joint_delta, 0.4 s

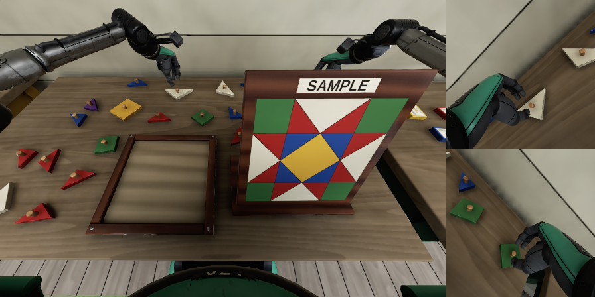R joints 93 52 -78 62 86 -55 -5, 696 -372 63, -1 0 -100, 97 23 -1, 28, tips 15 25 125, 24 68 125, 6 68 125, -10 40 67, -21 39 60. L joints 100 37 -90 70 71 -55 31, 714 192 69, 0 0 -100, -99 14 0, 28, tips 15 -25 125, 24 -68 125, 6 -68 125, -10 -40 66, -21 -39 60. Torso joints 174. Base. Head 0 44. Camera 172 0 403, 55 0 -84, 0 -100 0

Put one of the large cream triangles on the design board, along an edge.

R497497501494499507497500t500500500i500500500m500499500r500500500l500500500 L500501500502498501502501t500500500i500500500m500500500r500500500l500500500 B500500500
